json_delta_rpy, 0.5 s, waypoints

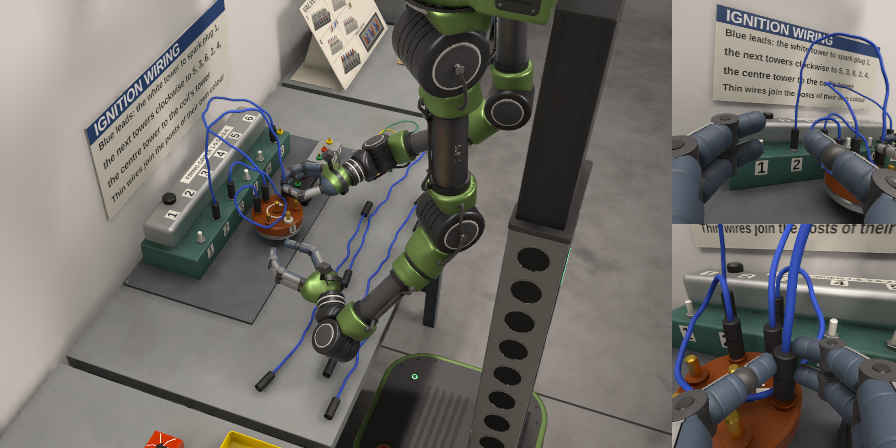R 489 -60 115, 94 29 -19, 31 -95 9, 10, tips 0 -13 144, 12 15 146, -12 13 146. L 385 194 162, 91 -33 26, -35 -94 0, 28, tips 0 23 145, 12 -22 146, -12 -22 146. Base. Camera -192 1327 1420, 27 -68 -68, -93 -37 0

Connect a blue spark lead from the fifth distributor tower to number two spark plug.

{"right": {"position": {"x": -0.3, "y": 0.0, "z": -3.6}, "rotation": {"roll": -0.1, "pitch": 0.5, "yaw": 0.0}, "grip": 0.00, "thumb": {"thumb_x": 0.0, "thumb_y": 27.9, "thumb_z": -16.2}, "index": {"index_x": 0.0, "index_y": -23.4, "index_z": -10.2}, "middle": {"middle_x": 0.0, "middle_y": -23.5, "middle_z": -11.2}}, "left": {"position": {"x": 20.8, "y": -18.6, "z": -10.2}, "rotation": {"roll": -2.9, "pitch": 6.5, "yaw": -4.8}, "grip": 0.13, "thumb": {"thumb_x": 0.0, "thumb_y": -3.3, "thumb_z": 0.0}, "index": {"index_x": 0.0, "index_y": 3.2, "index_z": 0.0}, "middle": {"middle_x": 0.0, "middle_y": 3.2, "middle_z": 0.0}}, "base": {"forward": 0.2, "left": 0.0, "turn_left": 0.0}}
